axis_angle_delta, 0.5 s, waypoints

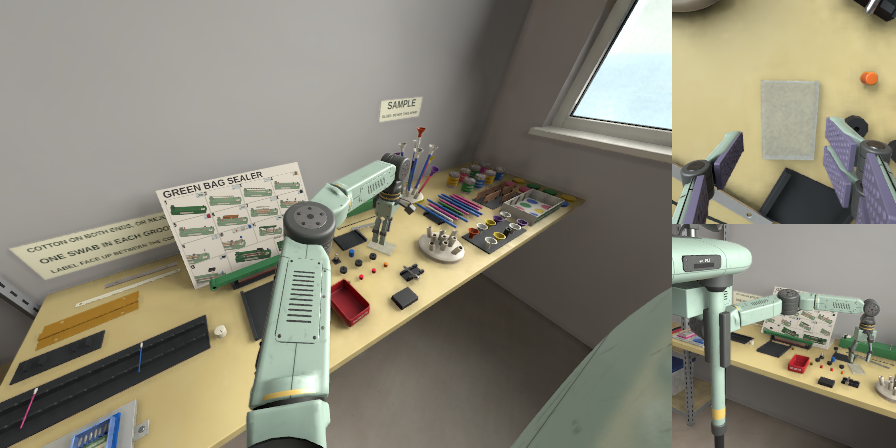R 677 -503 61, 0 0 -100, -47 88 0, 69. Base. Camera 231 -44 558, 69 -41 -59, -51 -86 0

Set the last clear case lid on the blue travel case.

position: -0.5 0.2 -4.1; rotation: -0.19 0.62 -0.77 0.1; gripper: 5.6
base: 0.0 0.0 0.0
